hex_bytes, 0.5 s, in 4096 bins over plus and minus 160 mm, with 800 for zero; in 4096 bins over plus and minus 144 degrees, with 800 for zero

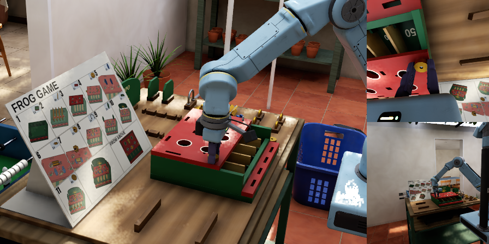R 101 619 1145, 0 100 0, -33 0 -94, 25. Camera 730, 2 42 91, 100 -5 0

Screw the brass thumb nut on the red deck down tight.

76E7AF8038017FBB5AFF8
